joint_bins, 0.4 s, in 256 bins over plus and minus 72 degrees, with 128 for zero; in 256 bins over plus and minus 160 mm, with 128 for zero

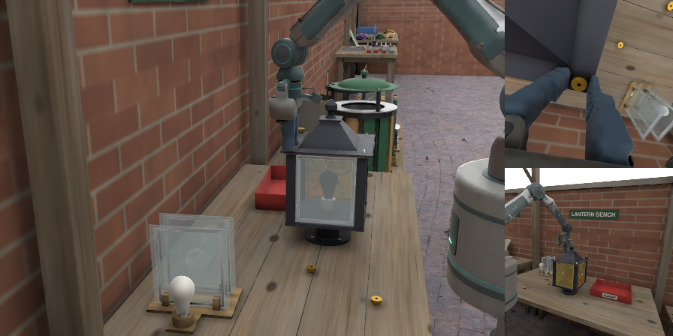R joints 12 38 96 0 46 -17, 602 -120 305, 0 0 -100, -9 100 0, 32. Torso joints 301. Base. Camera 166 1273 684, 35 -89 -29, -93 -36 -1

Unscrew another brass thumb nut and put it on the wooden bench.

128 131 123 127 130 218 92 128 128 128 128
